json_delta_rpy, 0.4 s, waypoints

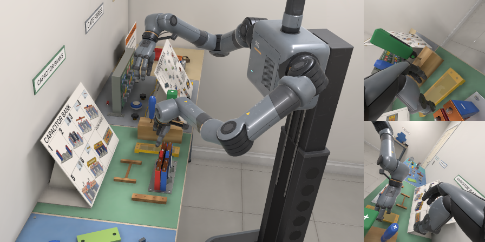R 501 -266 301, 11 18 -98, 56 80 21, 59, tips 17 9 124, 27 84 125, 6 84 125, -13 40 66. L 458 -146 69, 24 -8 -97, 36 93 1, 62, tips 17 -7 124, 27 -86 125, 6 -86 125, -13 -40 67. Base. Camera 799 1282 1056, -25 -82 -52, -97 25 6

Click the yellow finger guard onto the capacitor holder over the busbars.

{"right": {"position": {"x": 0.0, "y": 0.2, "z": 0.0}, "thumb": {"thumb_x": -0.1, "thumb_y": -0.8, "thumb_z": -0.5}, "index": {"index_x": 0.3, "index_y": 0.4, "index_z": 0.0}, "middle": {"middle_x": 0.0, "middle_y": 0.2, "middle_z": 0.0}, "ring": {"ring_x": -0.1, "ring_y": -0.2, "ring_z": -0.1}}, "left": {"position": {"x": 4.3, "y": 1.0, "z": -48.6}, "rotation": {"roll": -0.2, "pitch": -0.4, "yaw": 0.5}, "thumb": {"thumb_x": -0.2, "thumb_y": 0.5, "thumb_z": 0.1}, "index": {"index_x": -0.4, "index_y": 0.2, "index_z": 0.0}, "middle": {"middle_x": 0.0, "middle_y": -0.7, "middle_z": 0.0}, "ring": {"ring_x": -0.2, "ring_y": 0.0, "ring_z": 0.1}}}
